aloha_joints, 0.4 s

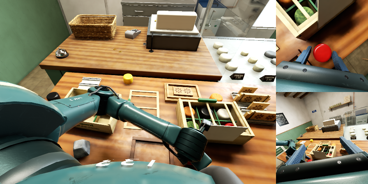R joints -3 38 47 120 -66 79 -36, 379 -343 1208, 63 77 -7, 77 -63 -5, 110. L joints 51 16 -87 116 -148 90 68, 345 -36 897, 35 -17 -92, -44 -90 0, 66. Torso joints 470. Base. Head 30 46. Camera 99 40 1399, 60 35 -72, 50 -87 0
[0.895, 0.287, -1.510, 2.028, -2.586, 1.576, 1.187, 0.60, -0.049, 0.655, 0.814, 2.092, -1.153, 1.377, -0.630, 1.00, 0.470, 0.000, 0.000, 0.000, 0.522, 0.801]

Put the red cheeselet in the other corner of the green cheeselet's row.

[0.894, 0.286, -1.511, 2.027, -2.587, 1.575, 1.187, 0.55, -0.049, 0.655, 0.814, 2.092, -1.153, 1.377, -0.630, 1.00, 0.470, 0.000, 0.000, 0.000, 0.522, 0.801]
